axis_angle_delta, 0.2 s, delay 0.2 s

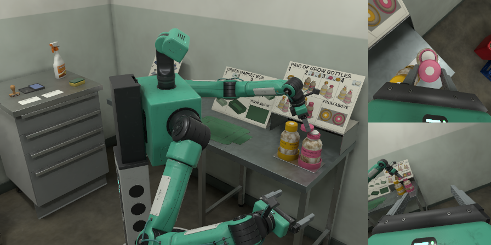R 273 -616 265, 94 32 -7, 31 -94 -12, 110. L 691 -98 216, 37 -18 -91, -43 -90 0, 57. Base. Camera -286 -1327 968, 27 86 -44, 95 -31 -2

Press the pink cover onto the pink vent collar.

right position: 0.0 0.0 0.0; rotation: -0.64 -0.75 0.19 0.1
left position: 0.4 0.1 -0.1; rotation: -0.12 -0.96 -0.25 0.3; gripper: 4.2
base: 0.0 0.0 0.0
